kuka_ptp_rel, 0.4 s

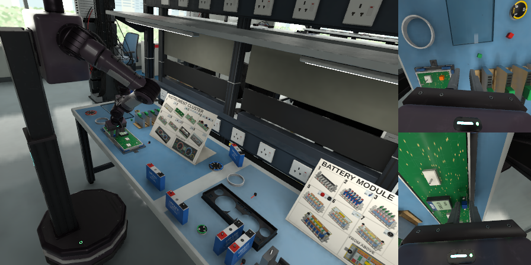R joints 51 32 -113 103 -27 -27 48, 254 12 41, -1 41 -91, -100 -1 0, 20. L joints 64 39 -100 93 -67 -23 42, 409 181 92, 0 5 -100, 99 -17 -1, 23. Torso joints 854. Base. Camera -195 -1204 764, 61 63 -48, 75 -65 9

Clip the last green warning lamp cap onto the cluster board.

R: PTP_REL {A1 4.00, A2 -8.85, A3 4.14, A4 1.22, A5 -24.77, A6 -8.17, A7 20.52}
L: PTP_REL {A1 -0.43, A2 -1.14, A3 -1.08, A4 -9.13, A5 5.87, A6 4.75, A7 -12.74}
